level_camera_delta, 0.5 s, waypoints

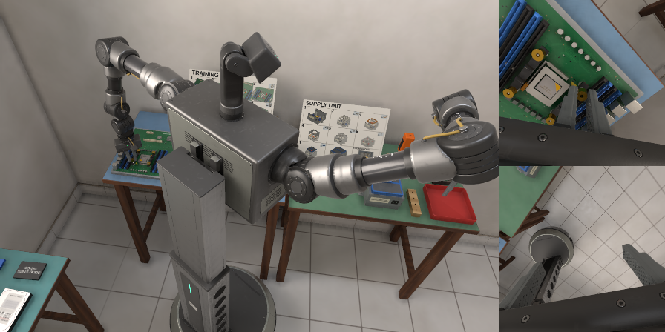R 576 808 724, 0 100 0, 74 0 -67, 110. L -494 1218 1182, 0 100 0, -92 0 -39, 14. Base. Camera 2129, 3 73 69, 100 -4 0

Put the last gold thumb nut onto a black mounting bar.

R500500500 L500510500500500500486 B500500500
